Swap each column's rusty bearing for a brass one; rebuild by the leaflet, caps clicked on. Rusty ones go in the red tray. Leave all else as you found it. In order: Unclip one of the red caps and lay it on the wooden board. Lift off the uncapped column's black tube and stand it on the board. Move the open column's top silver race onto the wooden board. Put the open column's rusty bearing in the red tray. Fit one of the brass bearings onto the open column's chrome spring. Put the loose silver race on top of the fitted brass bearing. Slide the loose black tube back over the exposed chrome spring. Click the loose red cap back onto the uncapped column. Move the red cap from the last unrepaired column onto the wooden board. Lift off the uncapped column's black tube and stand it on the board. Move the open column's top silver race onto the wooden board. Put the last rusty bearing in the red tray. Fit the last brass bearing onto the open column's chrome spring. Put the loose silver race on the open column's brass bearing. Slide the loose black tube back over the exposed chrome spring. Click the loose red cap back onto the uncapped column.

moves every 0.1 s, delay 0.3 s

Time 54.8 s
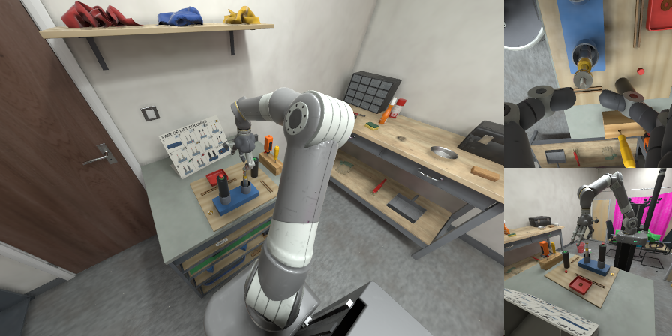C543 R493639410500600500459500591031t500472658i530612668m500526661r470613667e532539323

R514521544i500507494r500509492
R514524542r500505496
R513525539r500505496
R511525535i500501499r500504496
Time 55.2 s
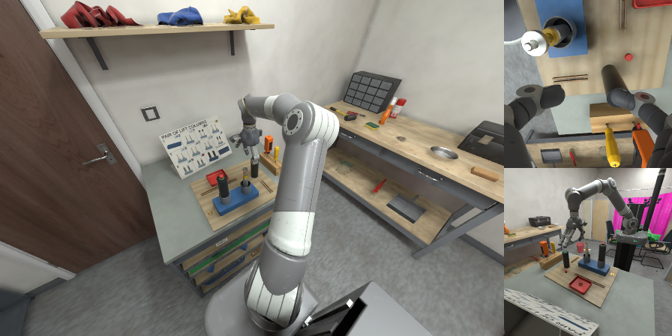C543 R499644428500600499459501591054t500460663i530621660m500538666r470619662e534550337

R508520525t500499500r500502498
R504515515r500503498
R502507507r500504496
Rr500502498
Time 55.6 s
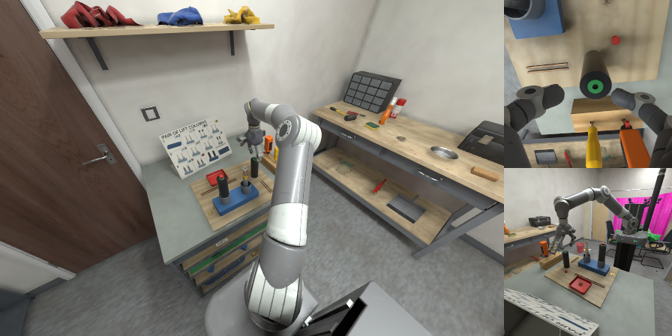C543 R505655444500600498459502591055t500460664i530624657m500538666r470623659e533564351

hold
hold
R499507499
R499514500e506506503
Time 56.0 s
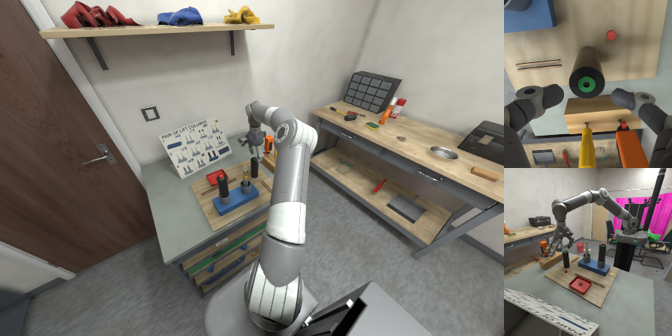C543 R505658447500600499459501591055t500459664i530625657m500538666r470625656e532568355

R500518500e506508504
R500519500
R500519500
R499517500
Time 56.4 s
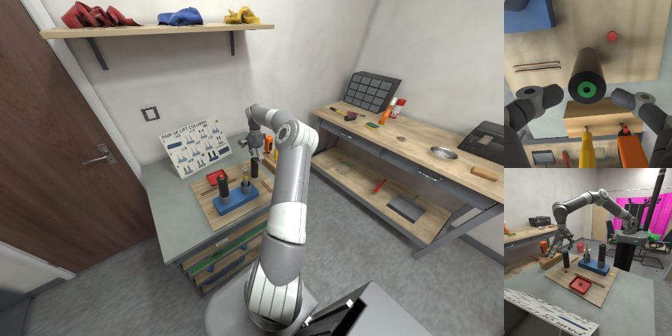C543 R505662447500600500459500591055t500459664i530625657m500538666r470625657e534570355

R500513500
R500508499
hold
hold
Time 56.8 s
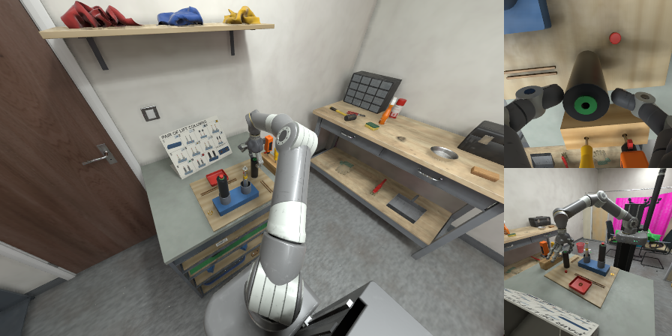C543 R505670447501600500459501591055t500459664i530625657m500538666r470625657e534573357

hold
Rt500509494m500492494
Rt500513494m500488494
Rt500511495
Rt500499502i500499501m500498500r500499501
Rt500504500i500494505m500488496r500494505
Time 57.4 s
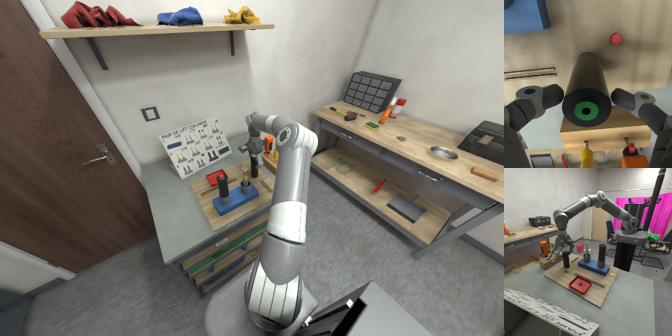C543 R505671447500600500459500591052t500461663i530625657m500536664r470625657e535573357

Rt500512497i500493506m500479492r500493506
Rt500515496i500492506m500478491r500492506
Rt500516494i500492506m500476487r500492506
R500496500t500517489i500492506r500492506
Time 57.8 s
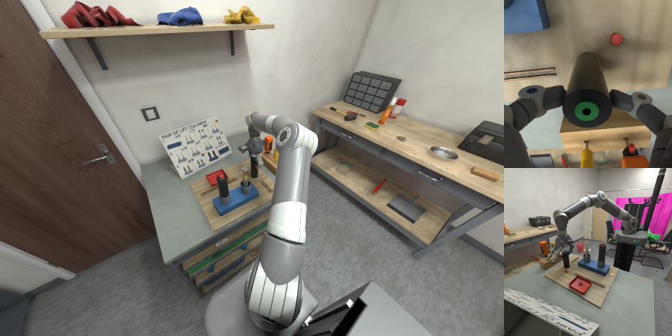C543 R505671447500600500459500591045t500464661i530623658m500532662r470623658e535573357

R500490500i500492505r500492505
R499481500i500492505m500476488r500492505
R499475498t500516492i500492505r500492505
R498466493i500492505r500492505
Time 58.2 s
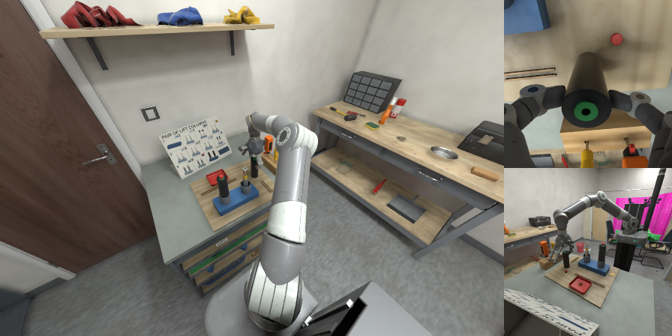C543 R505671447500600500459501591042t500465661i530613666m500531661r470613666e535573357

R496458485501500501500i500492505r500492505
R493454478e503471477
R492454474
R492455475
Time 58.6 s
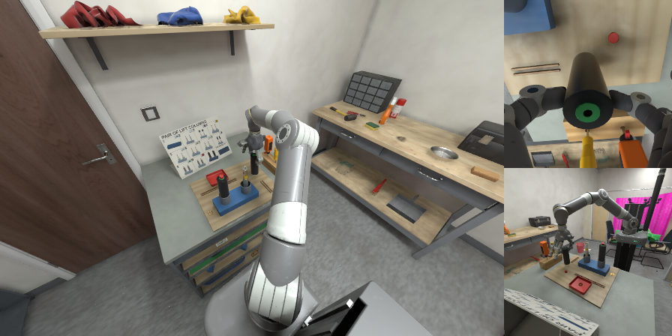C543 R505661445500600500459500591042t500465659i530603672m500531661r470603672e534568354

R492454475500500500500
R492453475
R492453474
R491455474e497480474
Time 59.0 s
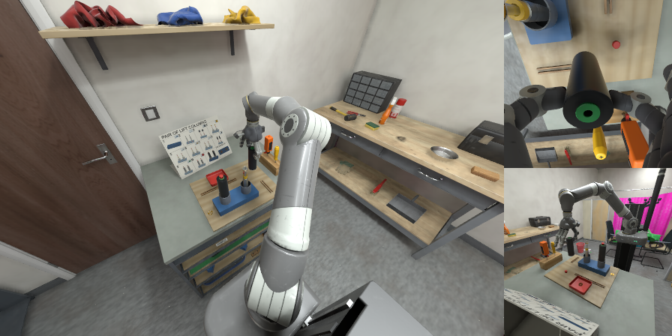C543 R502641435500600502459498591042t500465659i530598676m500531661r470598676e534555342

R491456472500500501500
R492461469
R489469465
R489480468
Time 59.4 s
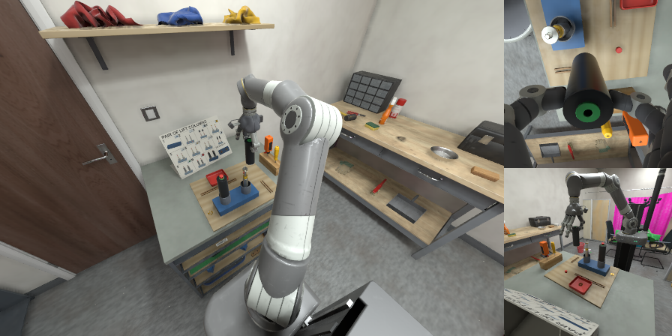C543 R497619422499600503459497591042t500465659i530598676m500531661r470598676e532541326

R492493476
R497500486
hold
R500499500500500500500
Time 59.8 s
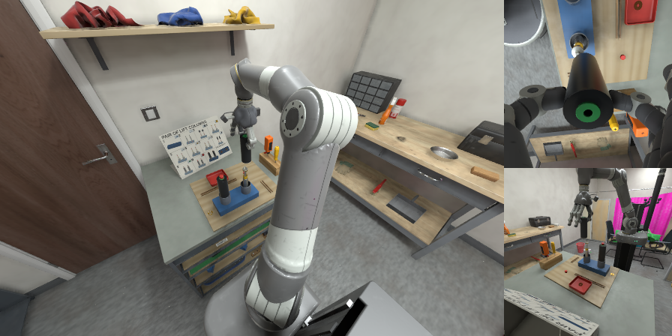C543 R493608410499600504459496591042t500465659i530598676m500531661r470598676e528535315

hold
hold
R500505499500500501500
R500513499
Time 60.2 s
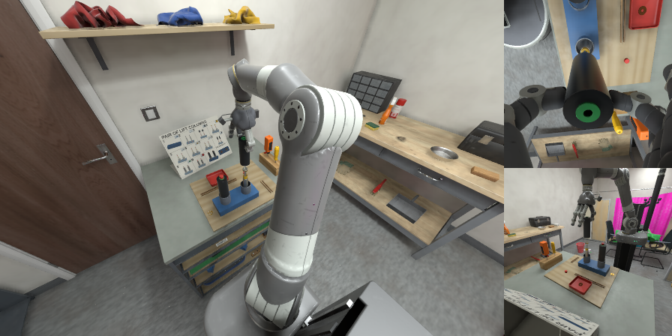C543 R492609406499600503459497591042t500465659i530598676m500531661r470598676e527533312

R501521499
R501526500
R500529500
R500531499e507504506
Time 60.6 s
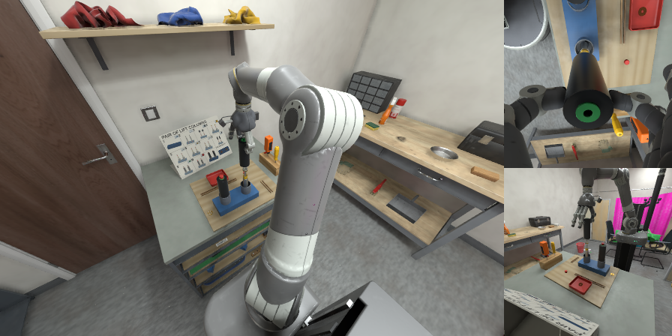C543 R492612406498600503459496591042t500465659i530598676m500531661r470598676e528533312

R500531499
R500531500
R499531500
R500530499
